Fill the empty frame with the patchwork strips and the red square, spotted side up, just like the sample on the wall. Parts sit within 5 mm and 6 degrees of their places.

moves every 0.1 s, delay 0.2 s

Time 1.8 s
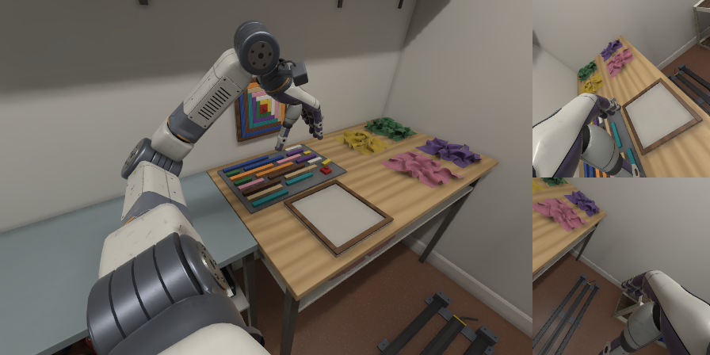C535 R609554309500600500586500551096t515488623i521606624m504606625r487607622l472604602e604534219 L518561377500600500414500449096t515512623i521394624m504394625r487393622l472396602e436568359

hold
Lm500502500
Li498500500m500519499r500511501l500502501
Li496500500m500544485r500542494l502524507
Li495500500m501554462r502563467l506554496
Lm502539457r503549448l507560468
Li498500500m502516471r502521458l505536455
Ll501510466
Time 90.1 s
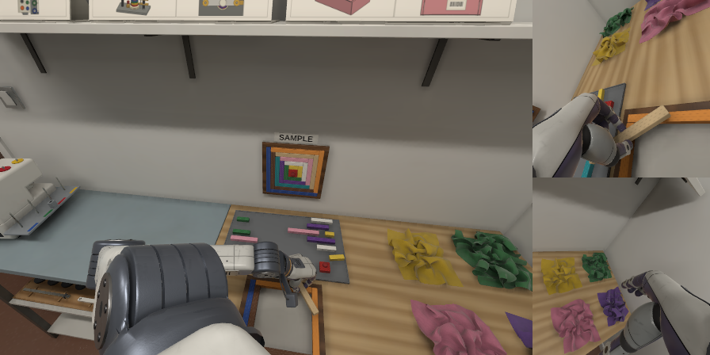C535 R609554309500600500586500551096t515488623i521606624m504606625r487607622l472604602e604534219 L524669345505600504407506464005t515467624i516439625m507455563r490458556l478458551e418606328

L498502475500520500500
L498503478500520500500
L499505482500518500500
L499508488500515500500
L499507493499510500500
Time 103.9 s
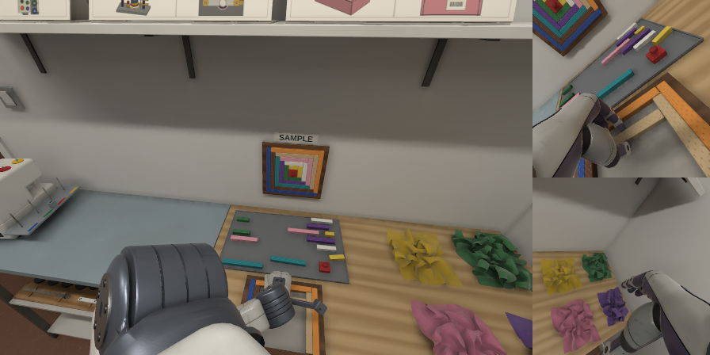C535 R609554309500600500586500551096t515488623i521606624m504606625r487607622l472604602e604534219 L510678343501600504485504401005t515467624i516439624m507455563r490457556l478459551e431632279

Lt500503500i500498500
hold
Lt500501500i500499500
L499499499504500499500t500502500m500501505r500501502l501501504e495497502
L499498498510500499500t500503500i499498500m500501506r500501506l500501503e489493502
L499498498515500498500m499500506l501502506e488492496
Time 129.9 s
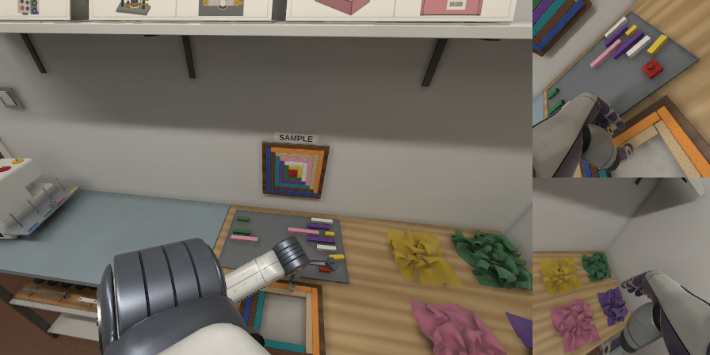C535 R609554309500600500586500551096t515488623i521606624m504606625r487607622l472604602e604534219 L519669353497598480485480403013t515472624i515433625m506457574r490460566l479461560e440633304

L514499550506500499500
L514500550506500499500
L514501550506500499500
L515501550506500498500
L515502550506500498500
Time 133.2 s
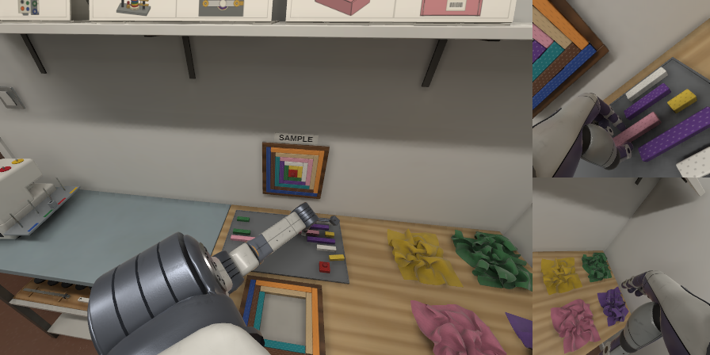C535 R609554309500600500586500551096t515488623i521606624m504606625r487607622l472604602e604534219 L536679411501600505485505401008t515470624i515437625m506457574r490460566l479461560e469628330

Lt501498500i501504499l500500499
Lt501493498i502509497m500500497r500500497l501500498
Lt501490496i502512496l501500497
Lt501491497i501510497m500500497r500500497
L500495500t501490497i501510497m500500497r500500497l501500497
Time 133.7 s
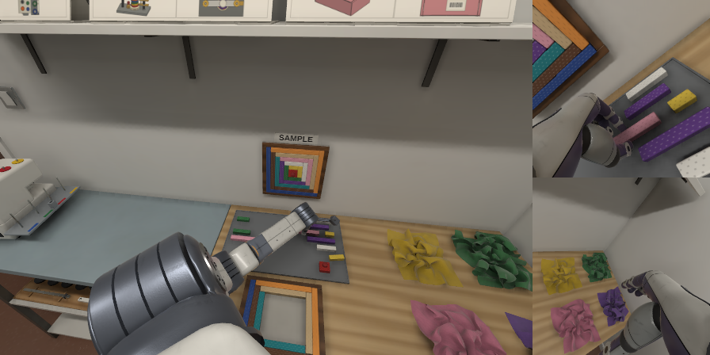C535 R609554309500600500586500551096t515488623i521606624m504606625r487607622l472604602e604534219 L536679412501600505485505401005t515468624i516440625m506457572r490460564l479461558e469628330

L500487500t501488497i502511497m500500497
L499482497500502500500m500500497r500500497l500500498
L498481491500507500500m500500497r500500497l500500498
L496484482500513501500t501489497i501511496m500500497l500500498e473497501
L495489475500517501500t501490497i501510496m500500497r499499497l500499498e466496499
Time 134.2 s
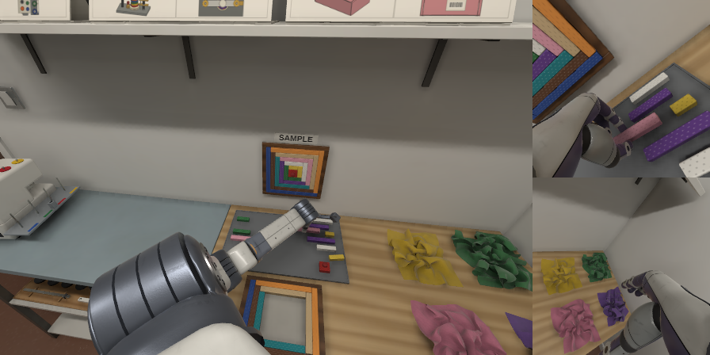C535 R609554309500600500586500551096t515488623i521606624m504606625r487607622l472604602e604534219 L536674411501600505483505402005t515468624i516440625m507457568r491460560l479461554e467628331

L493494469500518500500t501491497i501509497m500500497e463496495
L492496464500519500500t501492498m500499498l500499499
L492498461500520500500t501489497i501510497r500499499l500499499
L492499461500520500500i501511497m500499499
L492500461500519500500t501487496i502512496r500498499l500499499
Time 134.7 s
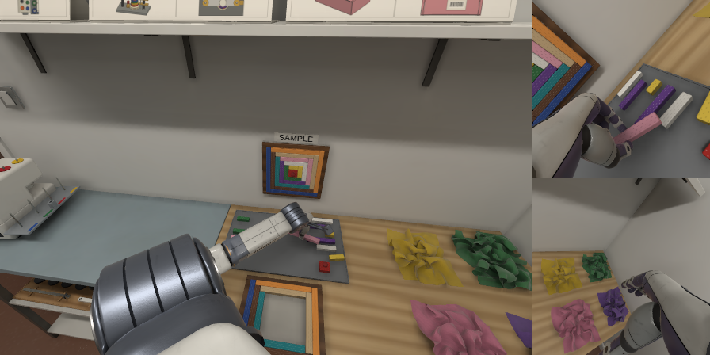C535 R609554309500600500586500551096t515488623i521606624m504606625r487607622l472604602e604534219 L533669396501600506454506411005t515468624i516440625m507456564r490459557l479460552e451626329

L492500461500519500500t501488496
L492500462500520500500t501489497i502511497
L492500462500520500500
L492500461500519501500t501490497i501510497
L492500461500519501500t501491498i501509497
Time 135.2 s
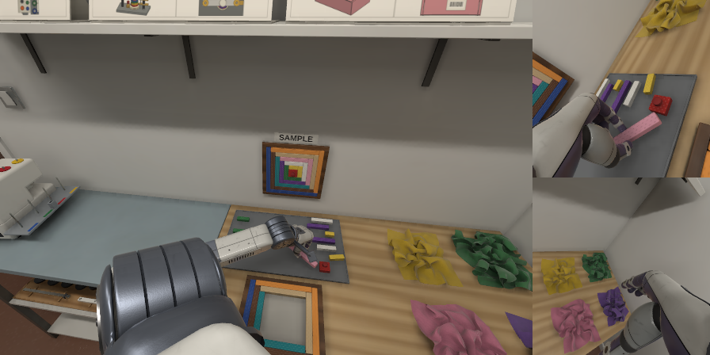C535 R609554309500600500586500551096t515488623i521606624m504606625r487607622l472604602e604534219 L528669376503600506426506433005t515468624i516440626m507455563r490457556l478459551e433620326

L492501462499519500500t501493498i501508497
L492501462499520500500i501507498
L492501461500520500500t501494498i501506498m500500501r500500501l500500501
L492501461500519500500t501492498i501507498
L492501462500519501500i501508498
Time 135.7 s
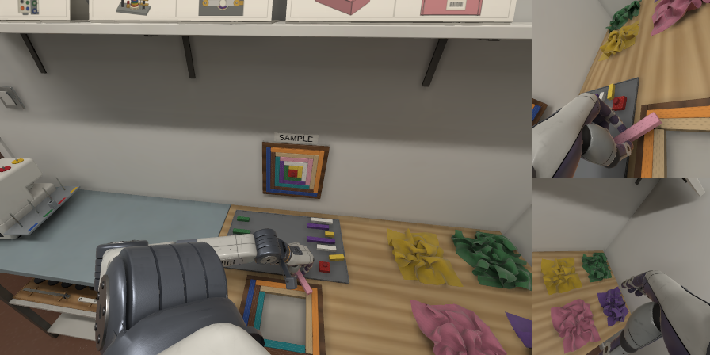C535 R609554309500600500586500551096t515488623i521606624m504606625r487607622l472604602e604534219 L524669355504600505407506463006t515468624i516440625m507455563r490457556l478458551e421609327

L492502461500519501500t501490497i502509497r500500499
L492503464500519500500i502510497m500500499l501500499
L493503467500519500500
L494505475500518500500i501510497
L496508482500515501500
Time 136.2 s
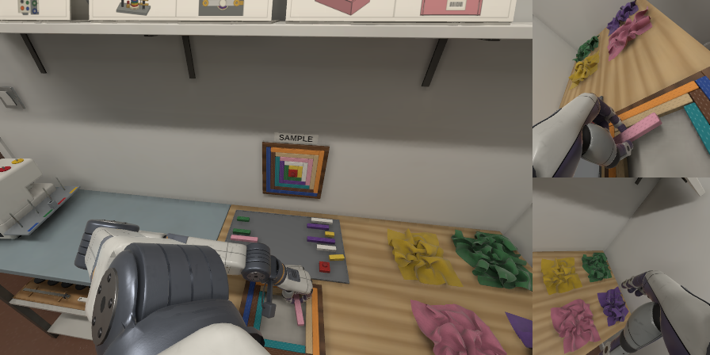C535 R609554309500600500586500551096t515488623i521606624m504606625r487607622l472604602e604534219 L520670336505600505400505496005t515468624i516440625m507455563r490457556l478459551e415598332

L498507490500509501500
L499504496499504500500
hold
hold
hold
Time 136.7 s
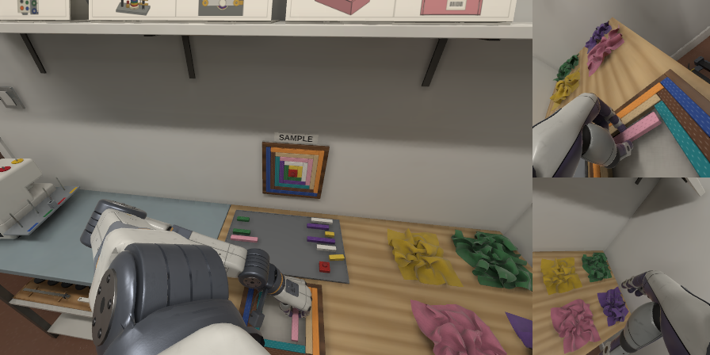C535 R609554309500600500586500551096t515488623i521606624m504606625r487607622l472604602e604534219 L518673329505600504401505514005t515468624i516440625m507455563r490457556l478459551e417592338

L501501500
L501503500500501500500
L501505500
L501505500499501500500
L500503499
L500503499
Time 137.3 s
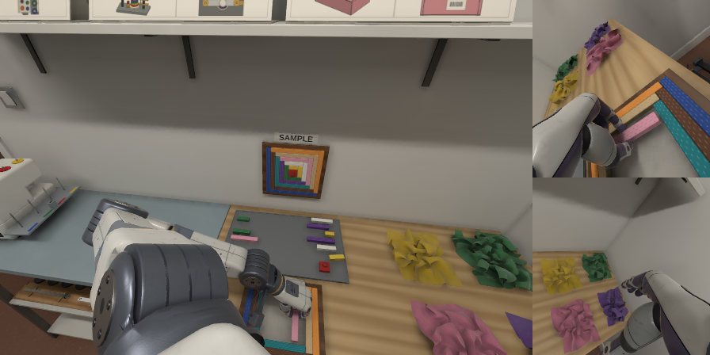C535 R609554309500600500586500551096t515488623i521606624m504606625r487607622l472604602e604534219 L518674329505600504401505515005t515468624i516440625m507455563r490457556l478459551e418592339

L500504500499500501500
L500505501498500501500
L500506501498500500500
L500506501498500500500
L500505500498500500500
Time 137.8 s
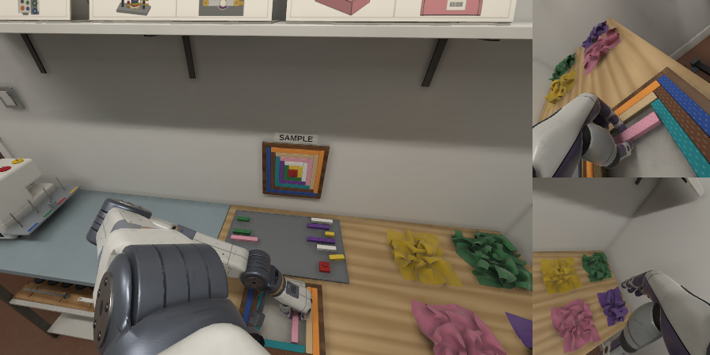C535 R609554309500600500586500551096t515488623i521606624m504606625r487607622l472604602e604534219 L518676329504600501401504515005t515468624i516440625m507455563r490457556l478459551e420592340

hold
hold
hold
Lt501495499i501505499
Lt500499500i500501500
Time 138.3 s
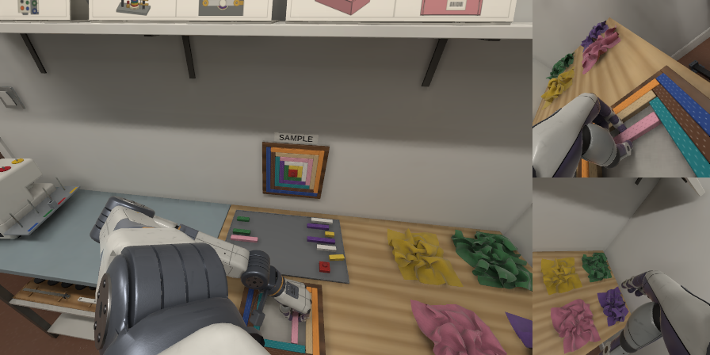C535 R609554309500600500586500551096t515488623i521606624m504606625r487607622l472604602e604534219 L518678329505600499401505515005t515468624i516440625m507455563r490457556l478459551e421592341

Lt500502500i500498500
Lt500504500i499496500
Lt500504500
Lt500502500i500496500m500500502r500501501l500501501
Lr500503503l501503503
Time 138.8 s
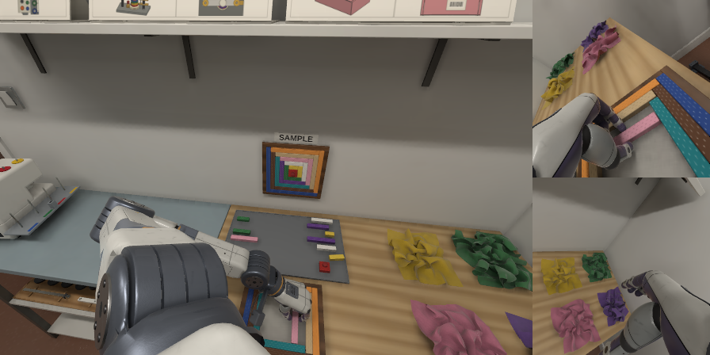C535 R609554309500600500586500551096t515488623i521606624m504606625r487607622l472604602e604534219 L518678329505600499401505515010t515471624i515436626m507455563r490457556l478459551e421592341

Lm500501507r500502506l500502505
L499500500499500497500t500501500m500501504r500501504
L498499500498500491500m500502505r500500503l500500502
L497499500498500486500m500501504r500500502l500499503
L498498500498500484500r500500502
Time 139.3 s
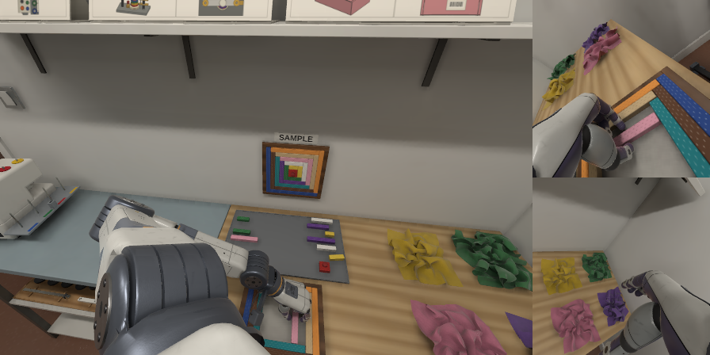C535 R609554309500600500586500551096t515488623i521606624m504606625r487607622l472604602e604534219 L518678329507600498401508515013t515473624i516433626m507457568r490460561l478461556e420592341

L498498501498500483500m499500502r500500502l501500502
L498498501498500483500m499499502r500500502l501500501
L501499501499500487500r500500502l501500501
L508499499499500493500r500500502l500500501
L514499497m500499501
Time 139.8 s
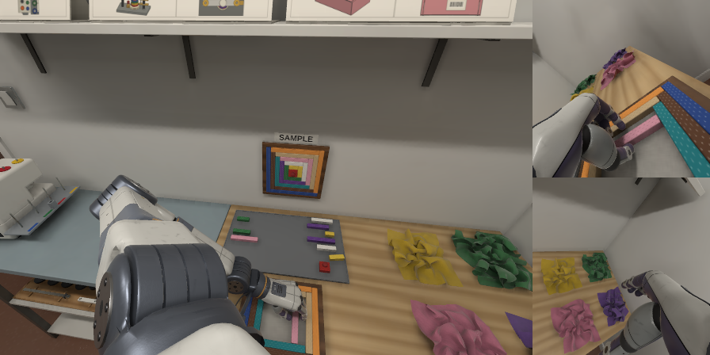C535 R609554309500600500586500551096t515488623i521606624m504606625r487607622l472604602e604534219 L518677329535593494408536514013t515473624i516433626m506457573r490460564l479460559e422583347

L514500498
L510500498m500500501
L505500500
hold
L500500500
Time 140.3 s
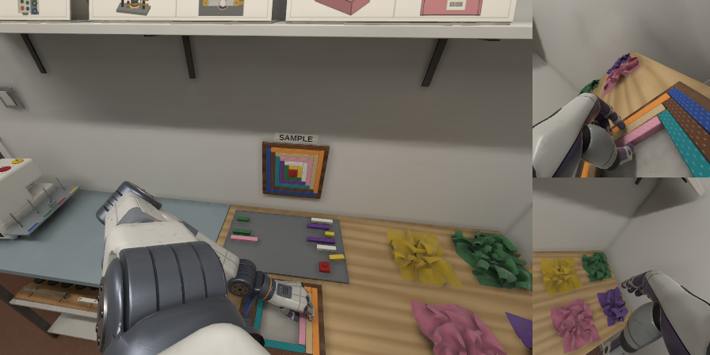C535 R609554309500600500586500551096t515488623i521606624m504606625r487607622l472604602e604534219 L524677328539592494409539514014t515473624i516433626m506456574r490460566l479461559e424587346

hold
L498500500
L495500501
L493499501
L495495501
L497490500
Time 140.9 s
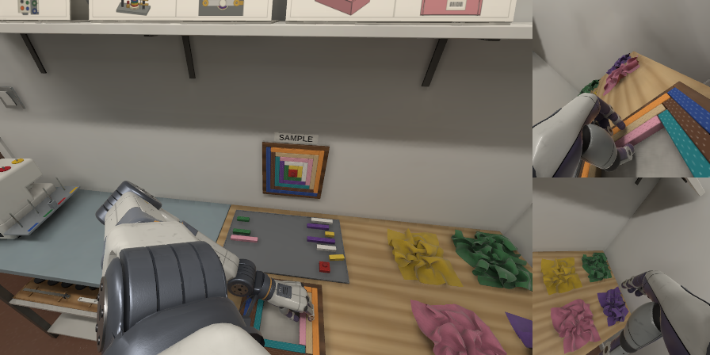C535 R609554309500600500586500551096t515488623i521606624m504606625r487607622l472604602e604534219 L523676328539592494409539514014t515474624i516433626m506457574r490460566l479461559e423587346

L499485500
L499484501500498500500
L497488506499494501500
L493493513498489502500
L488497520497484503500
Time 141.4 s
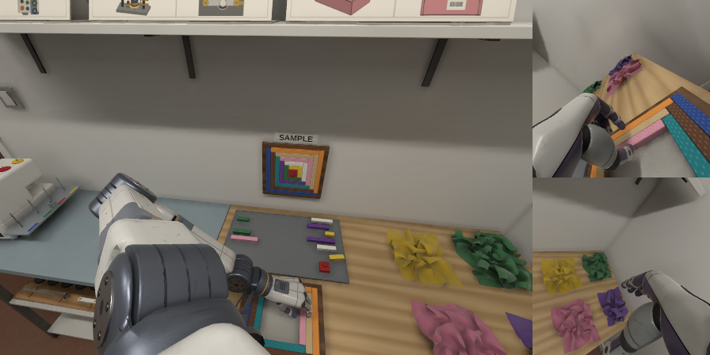C535 R609554309500600500586500551096t515488623i521606624m504606625r487607622l472604602e604534219 L522671329539592494409539513014t515474624i516433626m506457574r490460566l479461559e421582347

L483498526497481504500
L480499531498481504500
L478499533498481504500
L479500534498480504500
L479500534497480504500
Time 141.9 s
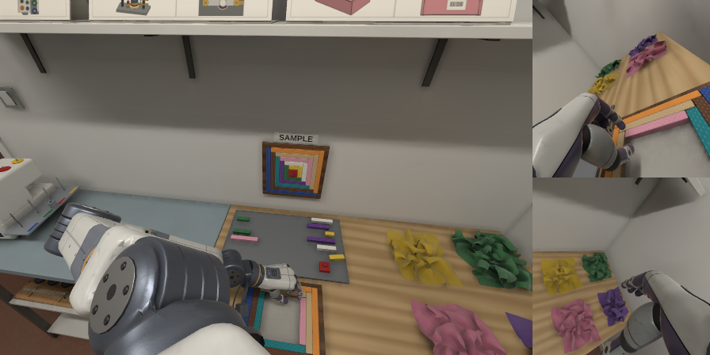C535 R609554309500600500586500551096t515488623i521606624m504606625r487607622l472604602e604534219 L515669340534594500407534486014t515474624i516433626m506457574r490460566l479461559e407588329

L479499534497480504500
L479499534497481504500
L478500535498480504500
L479501535498480505500
L479500535497480505500
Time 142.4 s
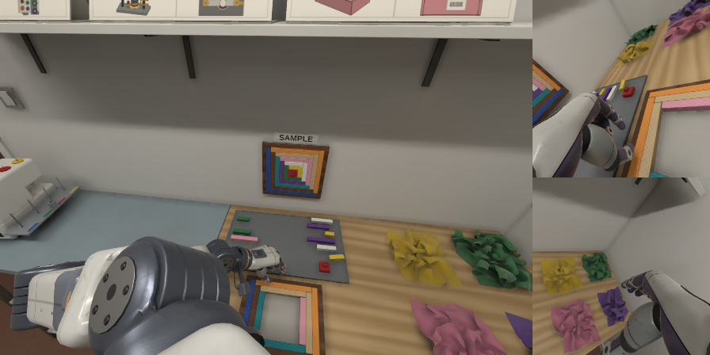C535 R609554309500600500586500551096t515488623i521606624m504606625r487607622l472604602e604534219 L504669358527596505416526453014t515474624i516433626m506457574r490460566l479461559e403601306

L480500535497481504500
L479500535498481504500
L480500534498481504500
L479500535498480504500
L479501535497480505500
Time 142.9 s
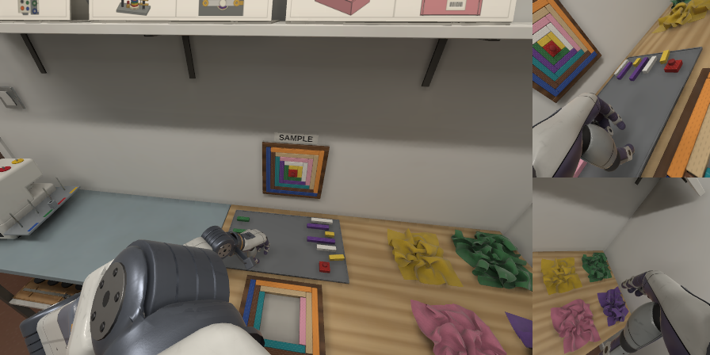C535 R609554309500600500586500551096t515488623i521606624m504606625r487607622l472604602e604534219 L492669376517598508435517426014t515474624i516433626m506457574r490460566l479461559e410614298

L479502535497480505500
L481503534498481504500
L483505531498481504500
L486508525498482504500
L490512518498485504500
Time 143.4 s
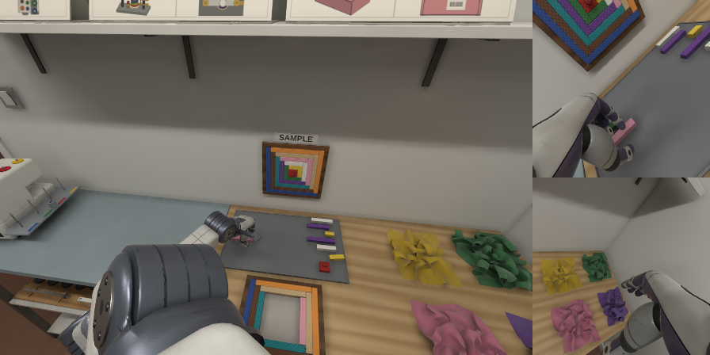C535 R609554309500600500586500551096t515488623i521606624m504606625r487607622l472604602e604534219 L481670394507599507465509407014t515474624i516433626m506457574r490460566l479461559e421623301

L494512510499489503500
L498507505
L500502501
hold
hold
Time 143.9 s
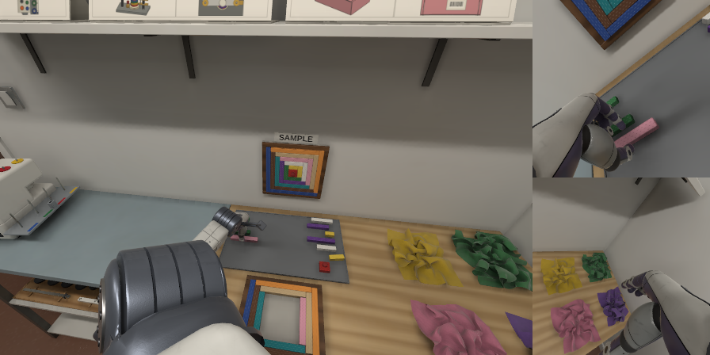C535 R609554309500600500586500551096t515488623i521606624m504606625r487607622l472604602e604534219 L476675402501600505487505401014t515474624i516433626m506457574r490460566l479461559e430628304

L500501500
L500503502499500501500
L500505502
L500505502
L500506500
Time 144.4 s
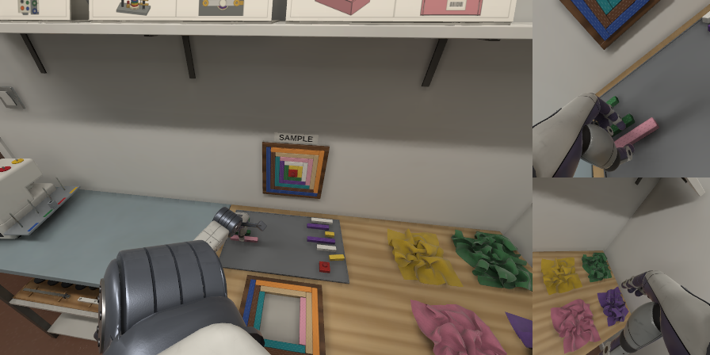C535 R609554309500600500586500551096t515488623i521606624m504606625r487607622l472604602e604534219 L476675402500600505486505401014t515474624i516433626m506457574r490460566l479461559e430628305

L500506499
L500506499
L500505500
hold
hold
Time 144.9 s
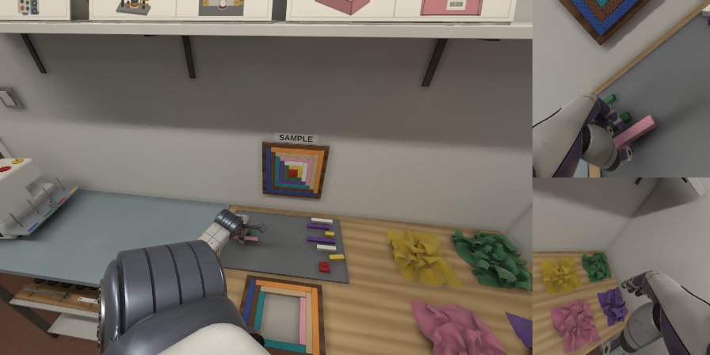C535 R609554309500600500586500551096t515488623i521606624m504606625r487607622l472604602e604534219 L476678402500600504486504401014t515474624i516433626m506457574r490460566l479461559e431629305

hold
Lt500496500i500506499
hold
Lt500496500i500505500
Lt500497500
Lt500499500i500501500
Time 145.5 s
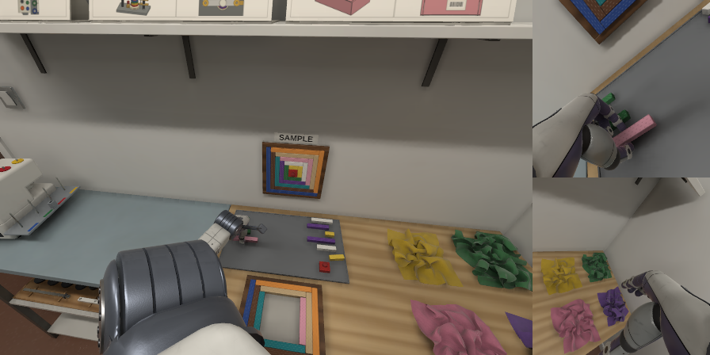C535 R609554309500600500586500551096t515488623i521606624m504606625r487607622l472604602e604534219 L476679403500600504486504401009t515471624i516437625m506457574r490460566l479461559e431629304

Lt500495499i500505498m500500498r500500499l500500499
L500501500t500490497i501510496m500500497r500500497l500500497
Lt501488496i502511496m500500497l501500497
L500496500t501488497i502511497m500500497r500500497
L500488500m500500497r500500497l501499498
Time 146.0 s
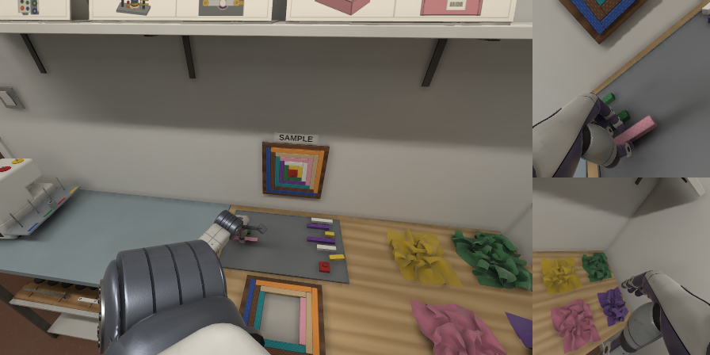C535 R609554309500600500586500551096t515488623i521606624m504606625r487607622l472604602e604534219 L476679403500600504486504401006t515469624i516440625m506456573r490460565l478460558e431629304

L502482496m500500497r500500497l500500498
L505481489m500500497r500500497l500500498
L511484479500501500500t501489497i501510497m500500497r500500497l500500498
L516489470500501501500t501490497i501509497m500500497l500499498
L521493461t501491497i501508497m500500497r500499498l500499498
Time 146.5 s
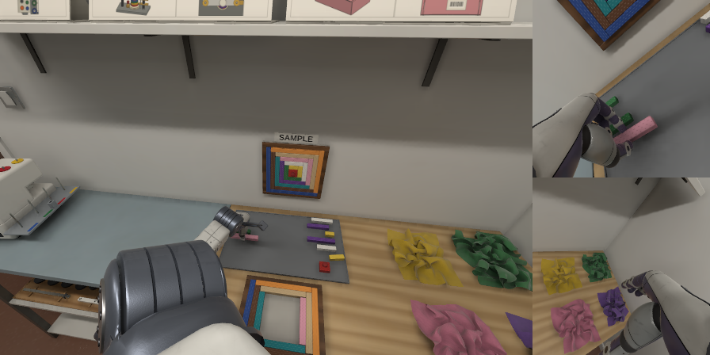C535 R609554309500600500586500551096t515488623i521606624m504606625r487607622l472604602e604534219 L477673400500600504486504401005t515468624i516440625m506456568r491460560l479460554e430628303

L524496455500500501500t501492498m500500497l500499498
L526498451m500499498
L526499451500500501500t501490497i501510497m500499498r499499499l500499499
L526500451t501488497e502502474
L526501452500500501500i502511496r499499499e490494488
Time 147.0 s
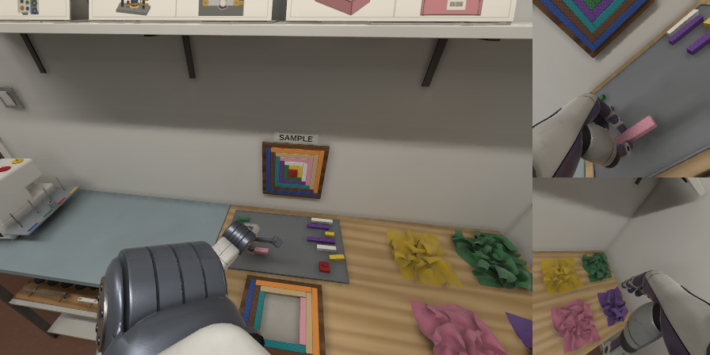C535 R609554309500600500586500551096t515488623i521606624m504606625r487607622l472604602e604534219 L488669380499600505485505401006t515468624i516440625m506456564r491459557l478459551e432632290

L525502452t501488496i502512496r500498499e487493493
L526502452499501501500e491495496
L525502453i501511497e496497497
L523503457500500501500e498499499
L518506466500500501500e503502495
